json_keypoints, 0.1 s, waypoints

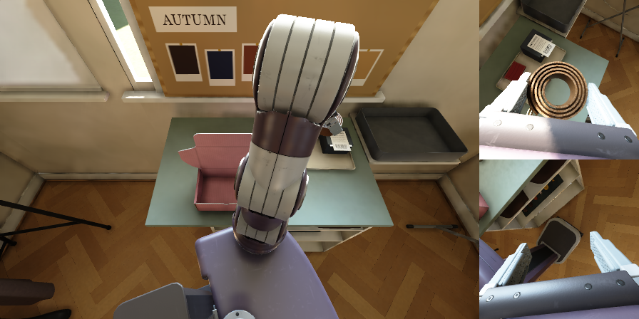R 316 -181 1094, 8 42 -90, 67 -69 -26, 94. L 371 396 1178, 63 -2 -78, -3 -100 -1, 86. Base. Head 70 57. Camera -35 67 1635, 19 52 -84, 94 -34 0
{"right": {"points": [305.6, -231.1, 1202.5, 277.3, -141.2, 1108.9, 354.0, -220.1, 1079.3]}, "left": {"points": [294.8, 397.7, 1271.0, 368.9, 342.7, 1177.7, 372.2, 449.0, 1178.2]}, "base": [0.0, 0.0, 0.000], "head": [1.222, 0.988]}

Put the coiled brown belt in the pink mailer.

{"right": {"points": [305.7, -231.6, 1202.0, 277.5, -141.6, 1108.5, 354.3, -220.5, 1078.9]}, "left": {"points": [234.9, 354.4, 1269.2, 306.1, 303.1, 1175.8, 313.5, 392.8, 1175.5]}, "base": [-0.1, 0.0, -0.001], "head": [1.220, 0.987]}
